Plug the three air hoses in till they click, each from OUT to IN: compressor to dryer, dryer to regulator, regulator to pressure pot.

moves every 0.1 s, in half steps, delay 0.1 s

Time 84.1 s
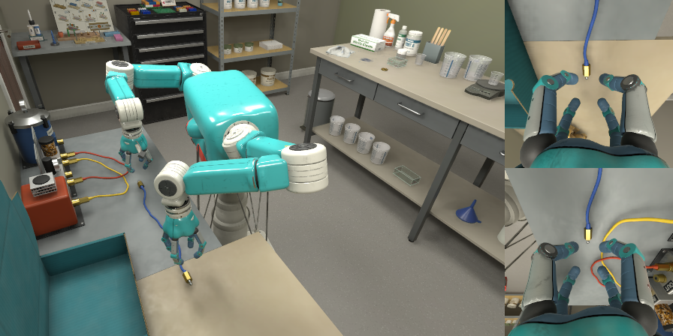C535 R413670486493599512403490521044t500471623i529500623m500529623r471500623e388615546 L469670394507599489525509596044t500529623i529500623m500471623r471500623e537602397

L502498500
hold
hold
R502498502
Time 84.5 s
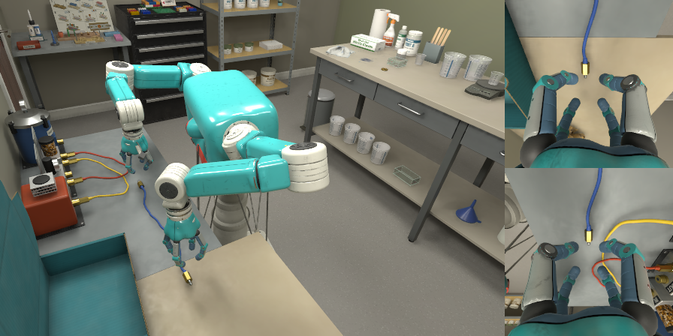C535 R413670486493599512403490522044t500471623i529500623m500529623r471500623e389615546 L470671393508599489524509597044t500529623i529500623m500471623r471500623e537602397

hold
L500498502
hold
L500498500
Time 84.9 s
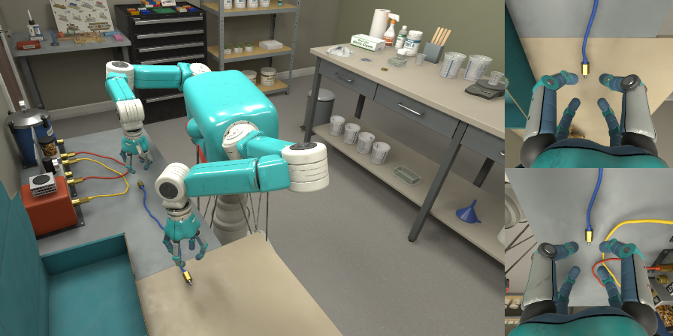C535 R413671486493599512403490522044t500471623i529500623m500529623r471500623e389615546 L470671394508599489524509597044t500529623i529500623m500471623r471500623e537602397

L500498500
hold
R500500500
R500506500 L500504500
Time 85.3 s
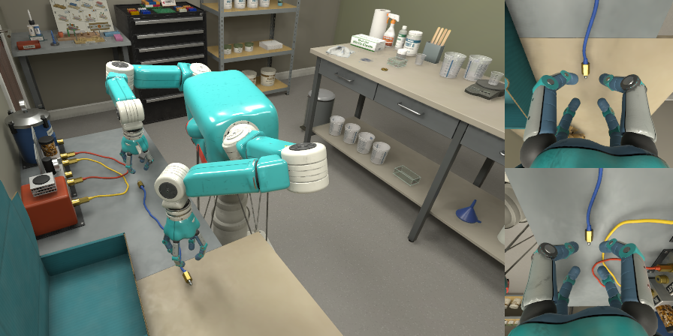C535 R413671486493599512403490522044t500471623i529500623m500529623r471500623e389615546 L470671394508599489524509597044t500529623i529500623m500471623r471500623e537602397

R502516500 L498514500
R502530498 L496528500
R502544498500502500500 L494538502
R500548498e500520496 L492544503498502502500
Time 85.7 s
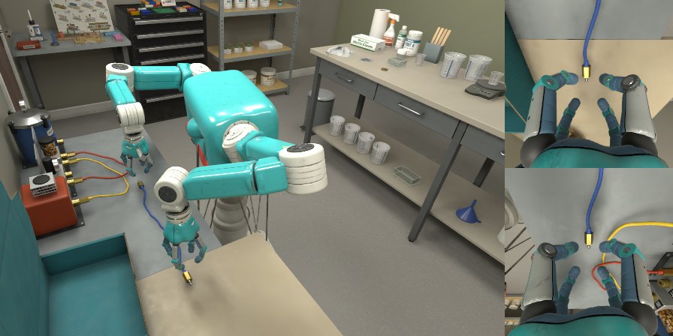C535 R414676486493599512403490522044t500471623i529500623m500529623r471500623e388619545 L469675394508599489524509597044t500529623i529500623m500471623r471500623e534603395

R500546498 L494542500
R502536498 L496530500
R502522498 L498518500
R502508500 L498508502
